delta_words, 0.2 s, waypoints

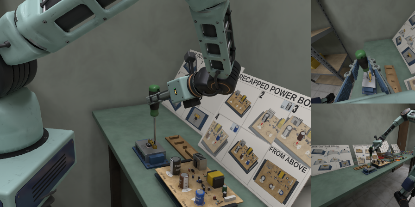R 9 304 898, -54 44 72, 79 -2 61, 32. Base. Camera 522, 0 34 94, 100 -1 0

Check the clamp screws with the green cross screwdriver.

R down 2 near 1 tipnear 1 cw 6 close 32 B500500500
